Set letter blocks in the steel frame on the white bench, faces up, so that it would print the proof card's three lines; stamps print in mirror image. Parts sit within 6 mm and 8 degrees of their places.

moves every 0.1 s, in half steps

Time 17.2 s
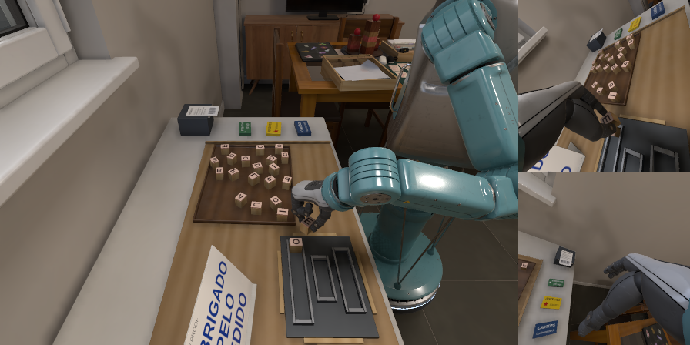C539 R528526481500600500415500553096t515488623i521606624m504606625e598493521 L526614345500600499566500425008t515470624i515440626m507455563e608581335

L580504443501584498500
L574506449501582498500
L556514462501570498500
L540522475499556497500
L522522487499534497500
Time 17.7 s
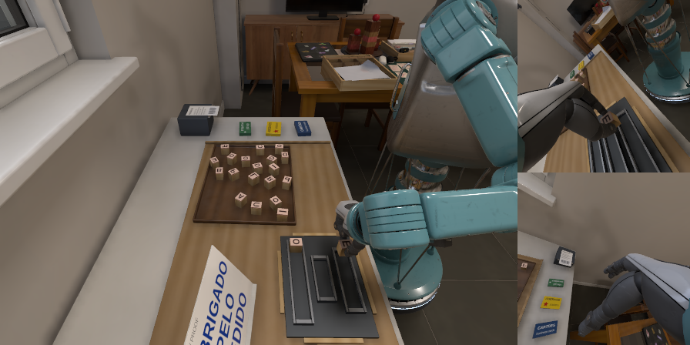C539 R528526481500600500415500553096t515488623i521606624m504606625e598493521 L543616333499600500506500400008t515470624i515440626m507455563e607572329

L509516495499514497500
L503510499
hold
hold
hold
L499506504501500498500
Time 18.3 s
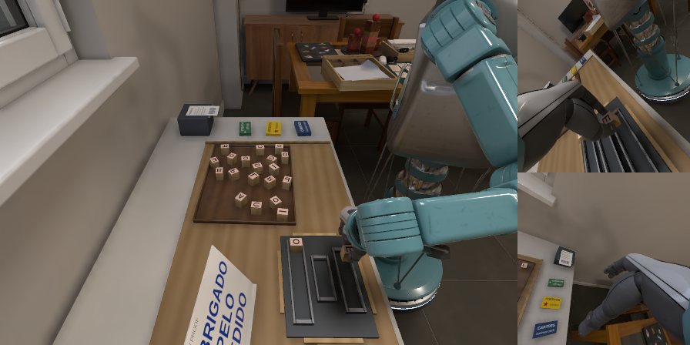C539 R528526481500600500415500553096t515488623i521606624m504606625e598493521 L544619332500600499500499400008t515470624i515440626m507455563e607572328

L498512506
L499520504501500498500
L499528502
L500530500
L500528500
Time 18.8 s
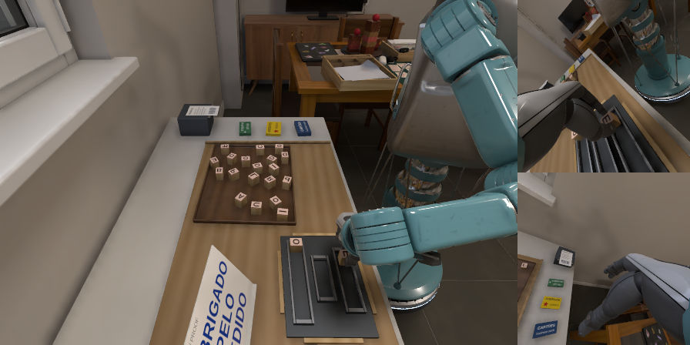C539 R528526481500600500415500553096t515488623i521606624m504606625e598493521 L544624333501600500500500400008t515470624i515440626m507455563e606574329

L500520500
L500514500
hold
hold
hold
L500502500500498500500t501493498i501507498
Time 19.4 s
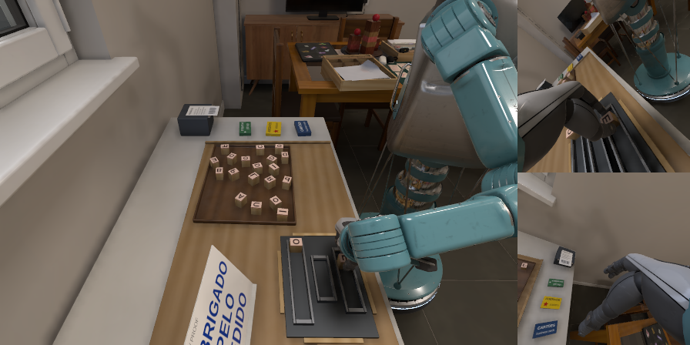C539 R528526481500600500415500553096t515488623i521606624m504606625e598493521 L544627333501600500500500400008t515470624i515440626m507455563e605575330

Lt500498499i500502499
Lt500501500i500499500
Lt500501500i500499500
Lt500502500i500498500
L500498500t500502500i499498500
L500492500t500506500i499493500m500500502
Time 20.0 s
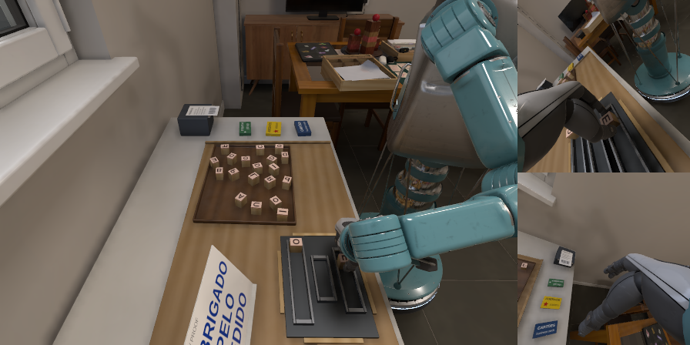C539 R528526481500600500415500553096t515488623i521606624m504606625e598493521 L544627333501600500501500400011t515473624i515438626m507455563e606575330

L499480502t500510500i500488500
L492462516500504500500i500489500m500501507
L484450536500510500500t500504500m499501508
L470458570500514500500m499501508
L459474598500514500500
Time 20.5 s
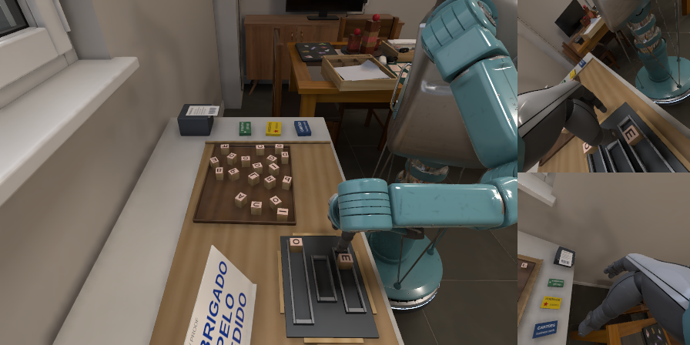C539 R528526481500600500415500553096t515488623i521606624m504606625e598493521 L539618344501600499493499400025t515481624i515425626m506456572e603573329

L451488614502514501500
L449496620502516501500m500500502
L447500623502516501500
L449502624502516501500
L449502624502514501500
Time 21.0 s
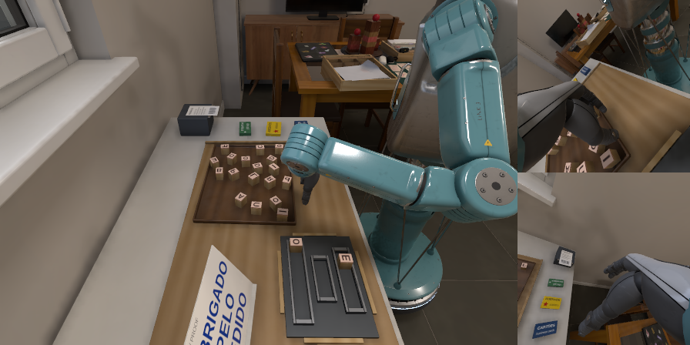C539 R528526481500600500415500553096t515488623i521606624m504606625e598493521 L526617376501600499479500402025t515481624i515425626m506456574e585577330

L449506618502514501500
L457516597502514501500
L467524573502514501500
L481524542
L493518519501504503500
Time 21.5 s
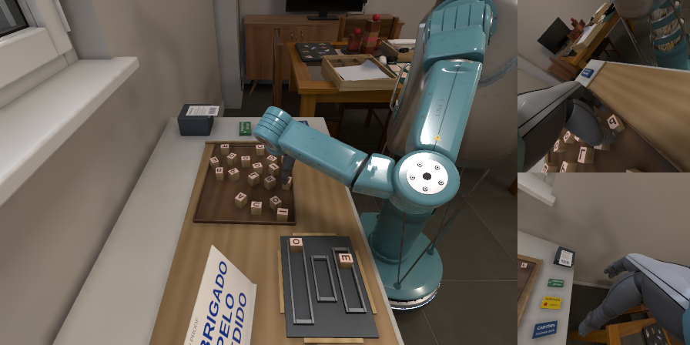C539 R528526481500600500415500553096t515488623i521606624m504606625e598493521 L518621396501600499469500405025t515481624i515425626m506456574e566578336

hold
hold
hold
L498510499t500495500i500507500
L498520499500502500500
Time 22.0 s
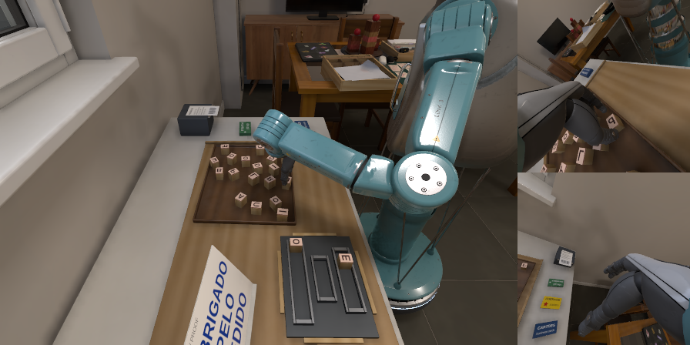C539 R528526481500600500415500553096t515488623i521606624m504606625e598493521 L518623396500600500468500405022t515479624i515428626m506456574e566578337

L498526499t500495500i500507500
L500524500t500496500i500508499
L500516500t500496500i500507499
L500508500t500496500i500507500
Lt500498500i500501500
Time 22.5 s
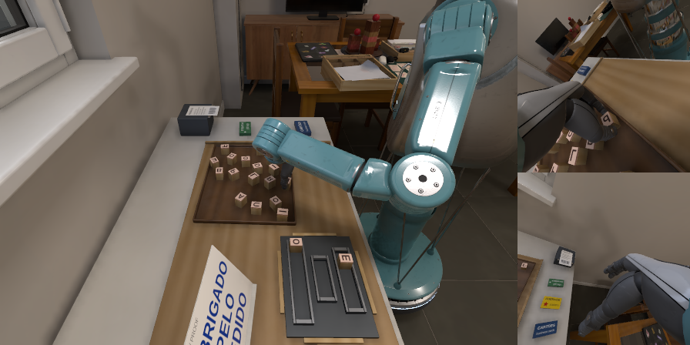C539 R528526481500600500415500553096t515488623i521606624m504606625e598493521 L517627396500600500467500405013t515474625i515436626m506456574e566580338

Lt500496499i500503499
Lt500492498i501507497m500500497
Lt501491498i502509497
L500494500t501490498i502510498
L500484500i501509498m500500497
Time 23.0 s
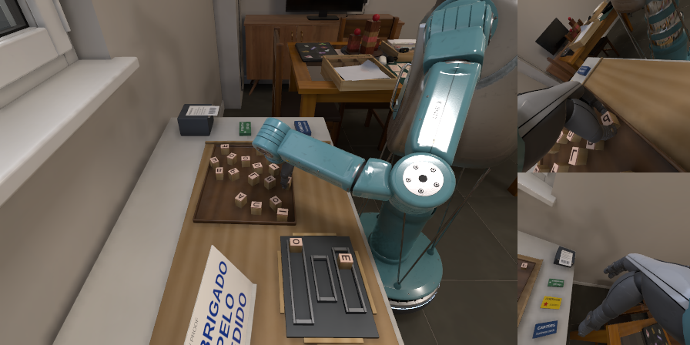C539 R528526481500600500415500553096t515488623i521606624m504606625e598493521 L517627396500600500467500405012t515473624i516437625m506456571e566580338

L501462496501496498500m500500497
L504446491501488498500m500500497
L512444475500470500500m500500497
L521456457500450500500
L531474437500434500500m500500497
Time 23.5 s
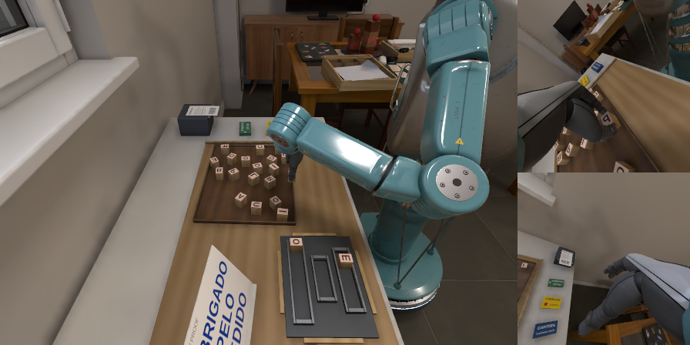C539 R528526481500600500415500553096t515488623i521606624m504606625e598493521 L521615389500600500494500400012t515473624i515437625m506456567e574577333

L536490420500424500500
L540498410500420500500m500500497
L541500407500420500500
L543502407498420499500
L542502409498420499500m500499498e613508546
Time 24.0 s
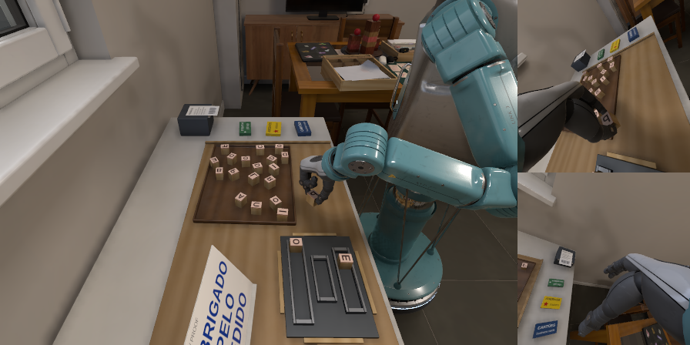C539 R528526481500600500415500553096t515488623i521606624m504606625e598493521 L531614365500600500563500422012t515473624i515437625m506456564e610581336

L542500409500420500500e599508554
L540500410500422500500e586506555
L538502414498422499500e568506557
L536504420498424499500e553510555
L529514438500436500500
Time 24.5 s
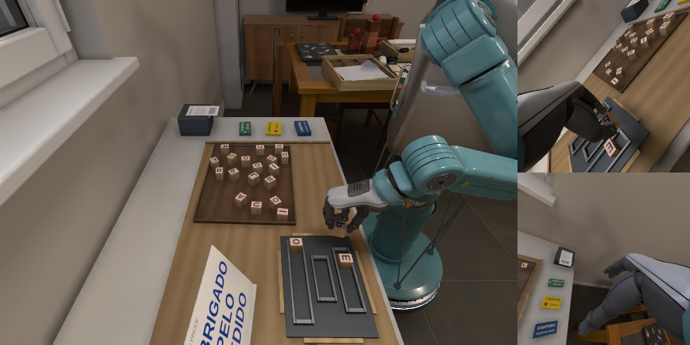C539 R528526481500600500415500553096t515488623i521606624m504606625e598493521 L542615342500600500598500483012t515473624i515437625m506455562e631583351

L518522460500454500500
L510520480498474499500
L503514493498490499500
hold
L500502500500500500500
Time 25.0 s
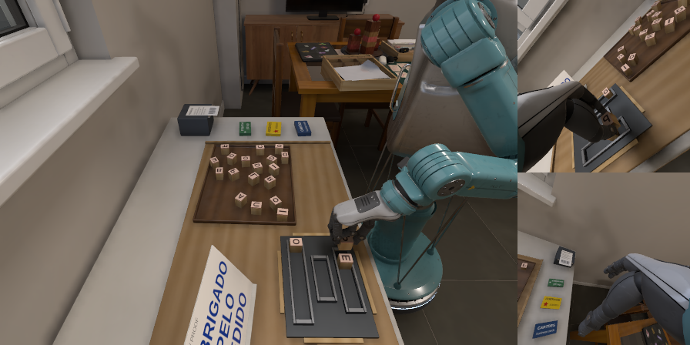C539 R528526481500600500415500553096t515488623i521606624m504606625e598493521 L543618338500600500600500500012t515473624i515437625m506455562e634586357

hold
hold
L500506500501500498500
L498514499
L500522496
L500526494
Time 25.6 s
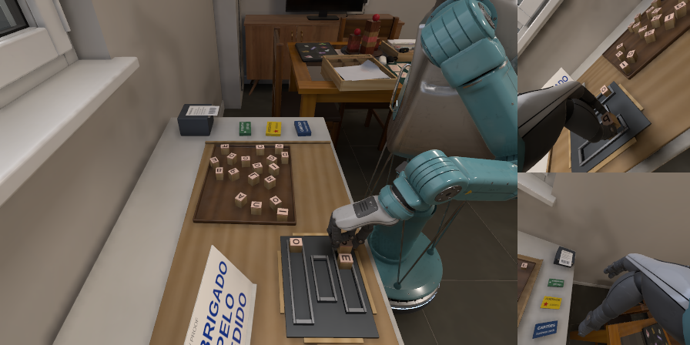C539 R528526481500600500415500553096t515488623i521606624m504606625e598493521 L543622338500600500600500500012t515473624i515437625m506455562e634586357

L500528494
L500528496
L499522497
L500514500
L500506500
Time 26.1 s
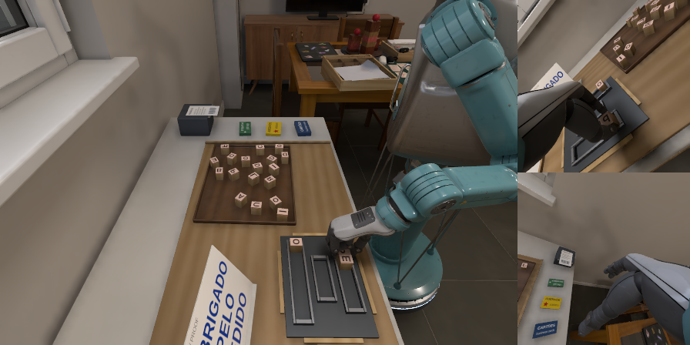C539 R528526481500600500415500553096t515488623i521606624m504606625e598493521 L543627337500600500600500500012t515473624i515437625m506455562e633588359

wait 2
L500502500t501495499i501505499
Lt500499500i500500501
Lt500501500i500499500
Lt500502500i500499500
Lt500503500i500498499
L500498500t500503500i500497500
L500492500t500508500i500490500m500501504
L499482502t500505500i500491500m500501506
